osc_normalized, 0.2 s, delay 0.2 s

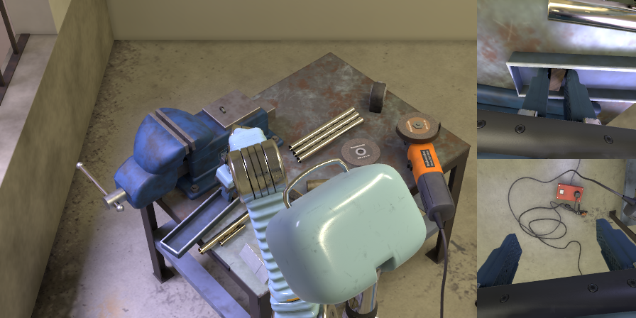R 451 20 775, 0 0 -100, 0 100 0, 94. L 237 643 481, 0 29 -96, -100 0 0, 22. Camera -528 -399 1916, 42 56 -72, 76 -65 -6

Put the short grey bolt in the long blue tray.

[0.000, 0.000, 0.000, 0.000, 0.000, 0.000, -1.00, 0.004, 0.009, 0.165, -0.004, 0.004, -0.013, 0.52]
